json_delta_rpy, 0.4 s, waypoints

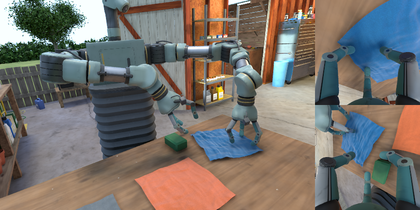R 438 223 123, 5 59 -81, -8 -80 -59, 67, tips 0 -41 146, 36 21 147, -36 21 147. L 475 445 30, 0 -1 -100, -6 -100 1, 69, tips 0 42 146, 37 -21 147, -37 -22 147. Camera 1052 -10 428, -93 19 -33, 22 97 -8

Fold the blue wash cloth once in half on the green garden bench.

{"right": {"position": {"x": 8.3, "y": 100.6, "z": -43.0}, "rotation": {"roll": 0.2, "pitch": -0.2, "yaw": 1.3}, "thumb": {"thumb_x": 0.0, "thumb_y": 0.0, "thumb_z": 0.1}, "index": {"index_x": 0.3, "index_y": 0.0, "index_z": -0.7}, "middle": {"middle_x": 0.1, "middle_y": 0.0, "middle_z": 0.1}}, "left": {"position": {"x": -19.4, "y": 19.1, "z": 43.1}, "rotation": {"roll": -28.9, "pitch": 1.7, "yaw": -0.5}, "thumb": {"thumb_x": 0.0, "thumb_y": 0.3, "thumb_z": 0.0}, "index": {"index_x": -1.0, "index_y": 0.0, "index_z": -1.0}, "middle": {"middle_x": 1.0, "middle_y": 1.0, "middle_z": -1.0}}}
